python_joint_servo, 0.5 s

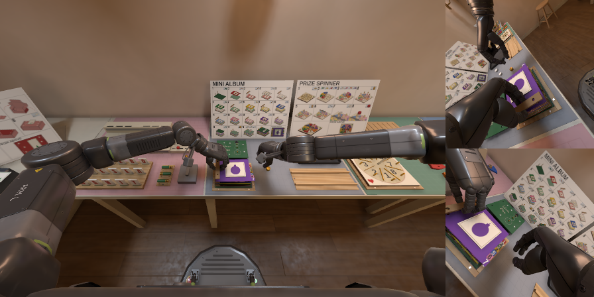R joints 105 49 -126 122 43 -49 80, 445 -167 103, 0 0 -100, 96 27 0, 9, tips 14 35 124, 24 59 126, 7 59 125, -10 40 66, -21 39 60. L joints 74 33 -88 95 93 -49 -32, 443 21 72, 2 -2 -100, -6 100 -2, 15, tips 15 -31 124, 24 -60 126, 7 -61 126, -10 -41 60, -21 -40 55. Torso joints 311. Base. Head 0 47. Camera 86 -1 600, 66 0 -75, 0 -100 0
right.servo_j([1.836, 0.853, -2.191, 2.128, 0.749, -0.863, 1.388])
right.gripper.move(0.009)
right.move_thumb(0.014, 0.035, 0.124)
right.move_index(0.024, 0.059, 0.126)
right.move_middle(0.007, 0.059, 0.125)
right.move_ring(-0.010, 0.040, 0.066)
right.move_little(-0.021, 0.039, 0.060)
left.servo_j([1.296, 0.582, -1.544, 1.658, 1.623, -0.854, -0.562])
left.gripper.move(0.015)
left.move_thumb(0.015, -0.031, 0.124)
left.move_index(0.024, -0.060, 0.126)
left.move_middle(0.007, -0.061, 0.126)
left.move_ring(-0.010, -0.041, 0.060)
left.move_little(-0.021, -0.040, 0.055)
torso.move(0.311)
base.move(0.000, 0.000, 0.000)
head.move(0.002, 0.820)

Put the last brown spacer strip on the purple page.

right.move_middle(0.007, 0.058, 0.125)
right.move_ring(-0.010, 0.041, 0.066)
left.servo_j([1.288, 0.581, -1.546, 1.654, 1.619, -0.849, -0.567])
left.gripper.move(0.000)
left.move_thumb(0.015, -0.034, 0.124)
left.move_index(0.024, -0.058, 0.126)
left.move_middle(0.007, -0.060, 0.125)
left.move_ring(-0.010, -0.041, 0.062)
left.move_little(-0.021, -0.040, 0.056)
